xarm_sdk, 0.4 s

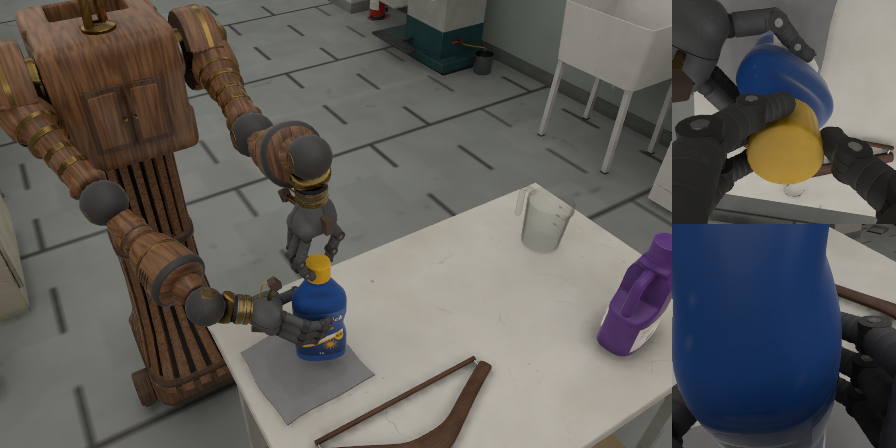R 761 185 159, 32 90 -31, 94 -33 0, 58, tips 0 -42 145, 23 35 147, 0 33 146, -23 31 146. L 750 187 300, 4 -2 -100, -11 99 -3, 41, tips 0 31 144, 23 -3 146, 0 -27 147, -23 -23 146. Camera 1461 -157 1049, -67 37 -64, 50 87 -2
right.set_servo_cartesian([761.2, 184.7, 159.2, 179.5, -71.8, 71.0])
right.set_gripper_position(392)
right.move_thumb(0.0, -42.4, 144.9)
right.move_index(23.0, 34.8, 146.5)
right.move_middle(0.0, 33.4, 146.5)
right.move_ring(-23.0, 31.4, 146.1)
left.set_servo_cartesian([750.1, 187.0, 299.9, -178.5, 2.0, -173.4])
left.set_gripper_position(274)
left.move_thumb(0.0, 31.3, 144.2)
left.move_index(23.0, -2.5, 146.1)
left.move_middle(0.0, -27.0, 146.5)
left.move_ring(-23.0, -22.8, 146.5)

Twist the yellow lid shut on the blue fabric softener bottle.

right.set_servo_cartesian([757.6, 181.1, 160.2, 179.8, -71.8, 72.1])
right.set_gripper_position(593)
right.move_thumb(0.0, -60.6, 144.5)
right.move_index(23.0, 53.4, 146.4)
right.move_middle(0.0, 53.4, 146.4)
right.move_ring(-23.0, 52.9, 146.0)
left.set_servo_cartesian([747.6, 191.5, 303.8, -178.9, 2.3, -172.9])
left.set_gripper_position(175)
left.move_thumb(0.0, 2.4, 134.2)
left.move_index(23.0, 0.3, 144.2)
left.move_middle(0.0, -5.0, 138.5)
left.move_ring(-23.0, -0.7, 137.5)
